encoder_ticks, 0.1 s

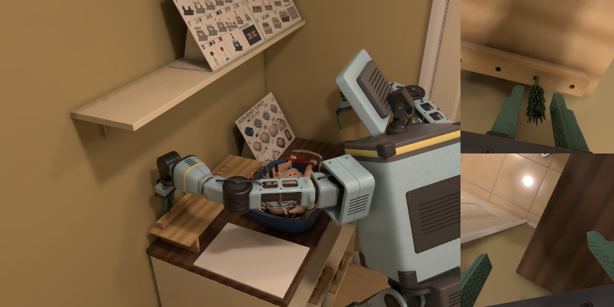R joints 128 17 -102 50 -71 109 -134, 593 -204 226, -27 -10 -96, 21 96 -16, 110. L joints 120 78 -91 53 -95 83 -165, 453 757 159, 18 13 -98, -65 76 -1, 31. Torso joints 432. Base. Camera -855 936 1097, 82 -29 -49, -36 -93 -7
3506,2243,890,2619,1241,3293,528,110,3417,2939,1012,2653,971,2987,172,31,432,0,0,2048

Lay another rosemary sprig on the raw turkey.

3506,2243,890,2619,1241,3293,528,110,3417,2940,1013,2654,971,2987,170,28,432,0,0,2048
